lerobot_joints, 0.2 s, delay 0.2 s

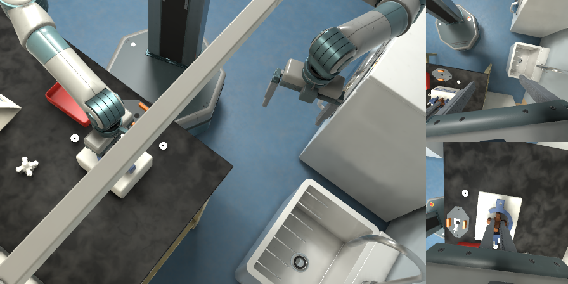R joints 84 0 -92 62 -95 85 -9, 688 75 119, 0 0 -100, 95 -32 1, 15. L joints 113 74 -95 107 -79 104 -146, 503 489 335, 1 0 -100, 0 100 0, 128. Torso joints 759. Camera 1070 331 1282, -40 0 -92, -30 94 13
{"right_j1.pos": 84.3, "right_j2.pos": 0.2, "right_j3.pos": -92.1, "right_j4.pos": 62.1, "right_j5.pos": -94.6, "right_j6.pos": 85.3, "right_j7.pos": -9.0, "right_grip.pos": 12, "left_j1.pos": 112.8, "left_j2.pos": 73.9, "left_j3.pos": -95.2, "left_j4.pos": 107.0, "left_j5.pos": -79.3, "left_j6.pos": 103.7, "left_j7.pos": -145.8, "left_grip.pos": 100, "t1.pos": 758.6}

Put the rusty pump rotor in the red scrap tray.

{"right_j1.pos": 85.5, "right_j2.pos": 0.3, "right_j3.pos": -91.5, "right_j4.pos": 62.5, "right_j5.pos": -93.7, "right_j6.pos": 86.5, "right_j7.pos": -8.8, "right_grip.pos": 5, "left_j1.pos": 112.8, "left_j2.pos": 73.9, "left_j3.pos": -95.2, "left_j4.pos": 107.1, "left_j5.pos": -79.3, "left_j6.pos": 103.7, "left_j7.pos": -145.8, "left_grip.pos": 100, "t1.pos": 758.7}
